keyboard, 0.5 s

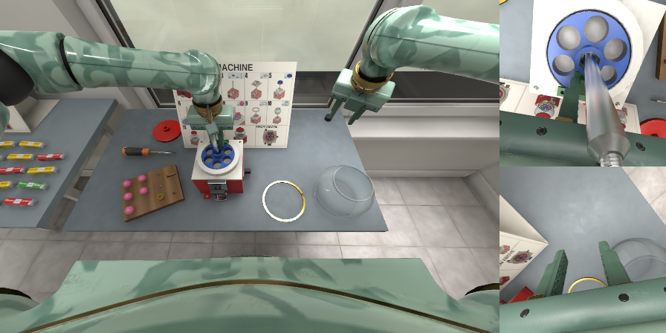R 262 334 359, 11 98 19, 87 0 -50, 42. L -98 408 325, 1 100 -6, -100 1 1, 11. Base. Head 0 60. Camera 559, 0 86 50, 100 0 0

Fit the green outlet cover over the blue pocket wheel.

L> f1 w1 x11
